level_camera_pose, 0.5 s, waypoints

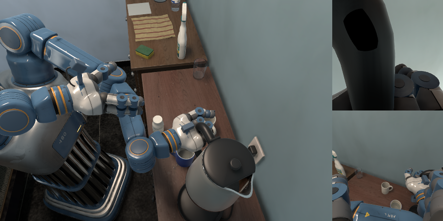R -105 388 337, 84 23 50, 51 0 -86, 115, tips 0 -72 116, 15 70 117, -15 70 117. L 130 521 322, 88 2 47, -47 -6 88, 0, tips 0 20 119, 16 10 59, -15 9 57. Camera 899, 0 82 57, 100 0 0
R474597334584523550551500414115t500500500i500500500m500500500 L532630330588502547453494588000t500500500i500500500m500500500

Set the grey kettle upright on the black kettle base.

R473597334584523550551500414115 L532629330588503546453500589012t500500501i501467470m497466471
